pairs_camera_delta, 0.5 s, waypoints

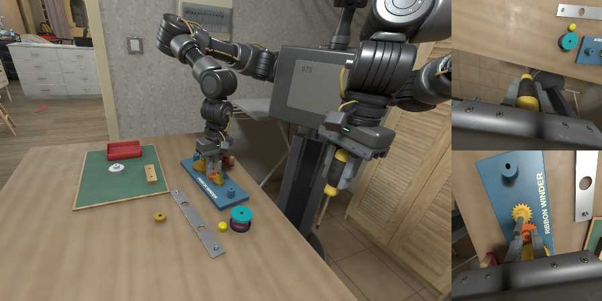R -43 66 750, -8 88 47, -84 20 -51, 19. L 220 54 444, -8 88 47, -40 -46 79, 29. Base. Camera 462, 8 -88 -47

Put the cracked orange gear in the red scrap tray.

R: position x=-6 y=-32 z=-14 grip=-19 | L: position x=+0 y=+0 z=+0 grip=-28 | base forward=+0 left=+0 turn_left=+0.0
